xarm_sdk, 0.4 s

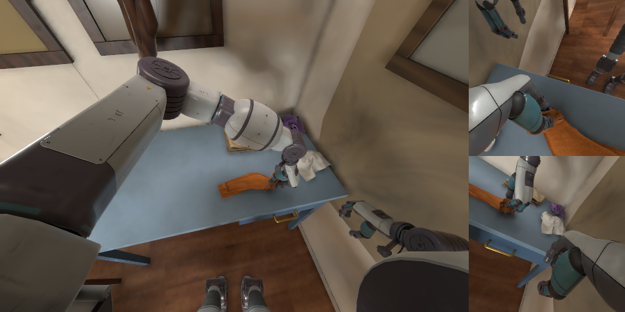R 270 -445 902, 0 0 -100, 100 3 0, 46, tips 21 25 153, 30 91 155, 6 91 155. L 461 -193 875, 22 43 -87, 39 78 49, 1, tips 21 -42 154, 30 -63 155, 6 -64 155. Base. Head 0 52. Camera 102 0 1541, 61 0 -79, 0 -100 0
right.set_servo_cartesian([269.6, -445.2, 902.4, -179.7, -0.3, 91.8])
right.set_gripper_position(328)
right.move_thumb(20.8, 24.9, 153.1)
right.move_index(30.1, 91.1, 154.7)
right.move_middle(5.7, 91.3, 154.5)
left.set_servo_cartesian([460.9, -193.2, 874.8, 150.9, 0.0, 153.1])
left.set_gripper_position(8)
left.move_thumb(20.9, -42.2, 154.3)
left.move_index(30.1, -63.2, 155.1)
left.move_middle(6.1, -64.1, 154.6)
base.move(0.0, 0.0, 0.0)
head.move(0.1, 52.1)

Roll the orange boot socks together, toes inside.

right.set_servo_cartesian([269.5, -445.3, 902.3, -179.8, -0.3, 91.8])
right.move_thumb(21.0, 25.4, 153.2)
right.move_index(30.0, 91.3, 154.8)
right.move_middle(5.6, 91.0, 154.6)
left.set_servo_cartesian([462.3, -190.7, 877.1, 143.0, -0.1, 153.1])
left.set_gripper_position(0)
left.move_thumb(23.0, -64.6, 147.3)
left.move_index(29.1, -49.9, 150.3)
left.move_middle(6.1, -58.9, 152.1)
base.move(0.1, 0.0, 0.0)
head.move(0.2, 52.1)
